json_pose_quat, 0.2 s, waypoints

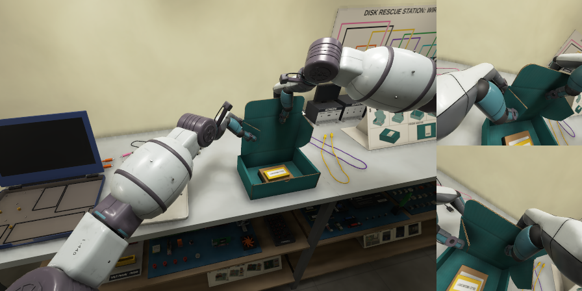R 864 -26 220, 2 0 -100, 100 0 2, 0, tips 19 47 152, 26 63 153, 7 64 153. L 862 93 176, 1 -82 -57, -100 -2 0, 25, tips 21 -23 153, 30 -67 155, 6 -68 155. Base. Camera 249 325 586, 80 -16 -58, -21 -98 -2
{"right": {"position": [0.864, -0.026, 0.220], "rotation": [0.007, 0.708, 0.706, 0.007], "gripper": 0.000, "thumb": [0.019, 0.047, 0.152], "index": [0.026, 0.063, 0.153], "middle": [0.007, 0.064, 0.153]}, "left": {"position": [0.862, 0.093, 0.176], "rotation": [0.325, 0.632, -0.622, 0.330], "gripper": 0.025, "thumb": [0.021, -0.023, 0.153], "index": [0.030, -0.067, 0.155], "middle": [0.006, -0.068, 0.155]}, "base": [0.000, 0.000, 0.000]}

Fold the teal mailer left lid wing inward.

{"right": {"position": [0.866, -0.026, 0.198], "rotation": [0.003, 0.708, 0.706, 0.001], "thumb": [0.025, 0.077, 0.140], "index": [0.029, 0.045, 0.145], "middle": [0.007, 0.055, 0.149]}, "left": {"position": [0.865, 0.093, 0.170], "rotation": [0.326, 0.633, -0.621, 0.329], "gripper": 0.000, "thumb": [0.024, -0.052, 0.147], "index": [0.029, -0.053, 0.148], "middle": [0.006, -0.061, 0.151]}}
